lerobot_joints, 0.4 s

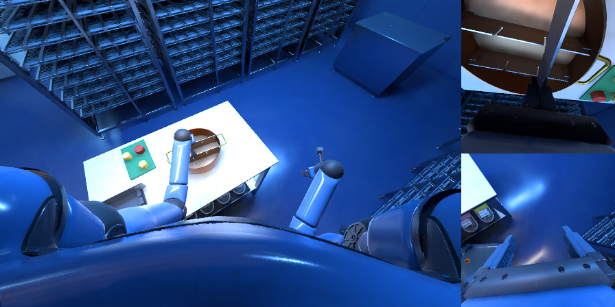R joints 29 -8 119 0 -86 137, 425 -404 172, 37 -20 -91, 18 -94 29, 94. L joints 3 9 93 -10 -79 24, 575 283 133, 38 19 -91, -46 89 0, 7. Torso joints 845. Base. Camera 97 3 903, 49 3 -87, 5 -100 0
{"right_j1.pos": 28.7, "right_j2.pos": -7.6, "right_j3.pos": 118.9, "right_j4.pos": 0.0, "right_j5.pos": -86.2, "right_j6.pos": 137.4, "right_grip.pos": 100, "left_j1.pos": 3.3, "left_j2.pos": 8.8, "left_j3.pos": 93.0, "left_j4.pos": -10.0, "left_j5.pos": -78.7, "left_j6.pos": 23.8, "left_grip.pos": 7, "t1.pos": 845.0, "forward.pos": 0.0, "left.pos": 0.0, "turn_left.pos": 0.0}

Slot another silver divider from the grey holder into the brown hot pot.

{"right_j1.pos": 28.8, "right_j2.pos": -7.7, "right_j3.pos": 118.9, "right_j4.pos": 0.0, "right_j5.pos": -86.1, "right_j6.pos": 137.3, "right_grip.pos": 100, "left_j1.pos": 3.4, "left_j2.pos": 8.7, "left_j3.pos": 88.5, "left_j4.pos": -10.2, "left_j5.pos": -74.1, "left_j6.pos": 24.6, "left_grip.pos": 0, "t1.pos": 845.1, "forward.pos": 0.0, "left.pos": 0.0, "turn_left.pos": 0.0}
